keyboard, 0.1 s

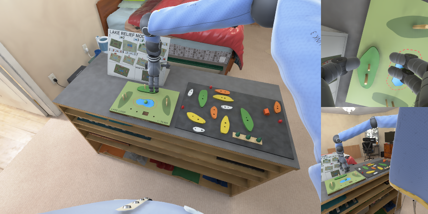R -33 636 677, 0 100 -1, -5 -1 -100, 55, tips 0 -39 163, 15 38 166, -15 39 165. Base. Camera 718, 0 78 62, 100 0 0

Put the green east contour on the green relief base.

> d23 r1 s9 q4 middle 0 -1 0
